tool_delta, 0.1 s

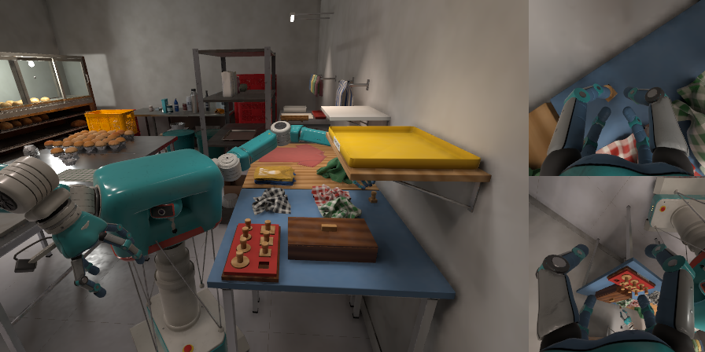R -300 357 427, 37 91 21, 6 -24 97, 100, tips 0 -57 123, 56 0 123, 0 56 123, -56 0 123. L 441 481 1072, 47 79 -40, -3 -43 -90, 30, tips 0 22 123, 22 0 123, 0 -22 123, -22 0 123. Base. Camera 567, -1 38 93, 100 2 0

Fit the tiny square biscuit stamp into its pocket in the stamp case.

R500500500500500500501t500500500i500500500m500500500r500500500 L514492516507490504500i500500500m500500500r501500500
